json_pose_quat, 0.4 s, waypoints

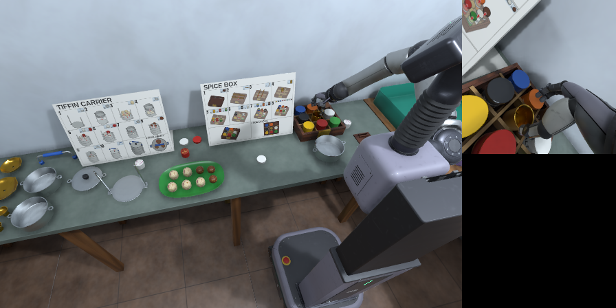R 564 -84 104, 0 0 -100, 100 9 0, 57, tips 12 5 104, 20 74 105, 5 75 105, -8 33 56. Base. Camera -263 485 916, 62 -10 -78, -19 -98 -2
{"arm": {"position": [0.564, -0.084, 0.104], "rotation": [0.001, 0.674, 0.739, -0.003], "gripper": 0.057, "thumb": [0.012, 0.005, 0.104], "index": [0.020, 0.074, 0.105], "middle": [0.005, 0.075, 0.105], "ring": [-0.008, 0.033, 0.056]}, "base": [0.000, 0.000, 0.000]}

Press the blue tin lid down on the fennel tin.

{"arm": {"position": [0.601, -0.042, 0.100], "rotation": [-0.001, 0.451, 0.893, -0.003], "gripper": 0.058, "thumb": [0.013, 0.004, 0.104], "middle": [0.005, 0.075, 0.106]}}
